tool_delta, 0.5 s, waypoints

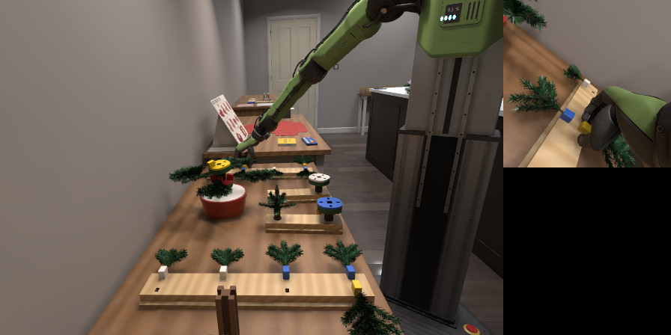R -49 401 1202, -3 100 6, -100 -4 9, 26, tips 15 26 124, 23 67 125, 6 67 125, -10 40 66. Base. Camera 1170, -2 32 95, 100 5 0

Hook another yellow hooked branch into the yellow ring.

R500500500499500500487t500507500i500493500m500493500r500500499 B500500500
